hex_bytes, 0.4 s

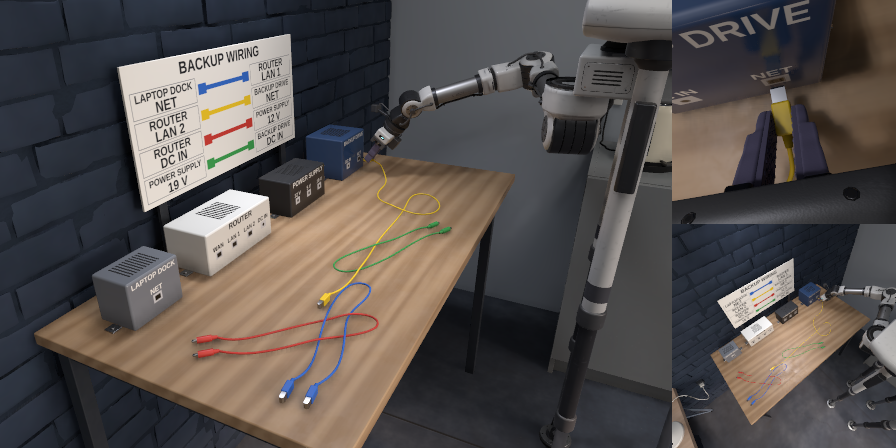R 104 547 1649, -52 82 26, 45 0 89, 14. Base. Camera 597, 0 43 90, 100 1 0

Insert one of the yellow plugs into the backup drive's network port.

85A7F1840800800800EDB800800800
